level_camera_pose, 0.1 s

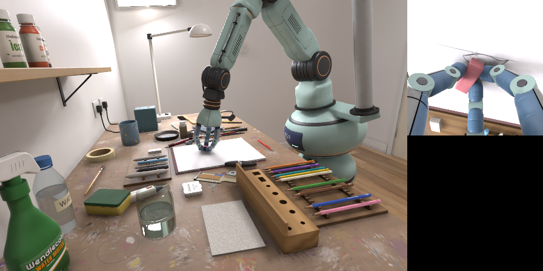R -15 296 794, -21 98 7, -16 3 -99, 15, tips 0 -20 150, 11 7 148, -10 7 148. Base. Camera 328, -2 30 95, 100 7 0
R496574449479598507484503401015t500500500i500500500m500500500 B500500500

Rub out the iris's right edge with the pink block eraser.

R494574448479598507484503401000t500516494i493489495m506489495
